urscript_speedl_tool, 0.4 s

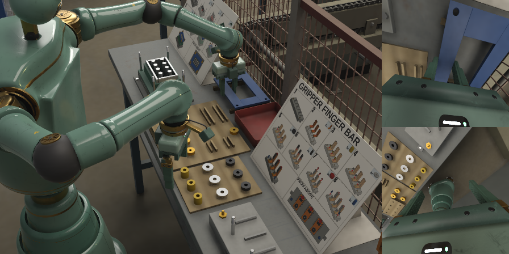R -55 822 907, -1 100 -1, -26 -1 -97, 110. L 113 1009 1526, 0 100 0, 94 0 33, 35. Base. Camera 1041, -1 61 79, 100 2 0

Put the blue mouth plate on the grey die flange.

speedl(in_tool([0.000, 0.000, 0.000, 0.00, 0.00, 0.00]), a=5) # right
rq_move(0) # right
speedl(in_tool([0.003, -0.050, -0.166, 0.01, -0.01, 0.55]), a=5) # left
rq_move(255) # left
set_base([0.000, 0.000, 0.000])
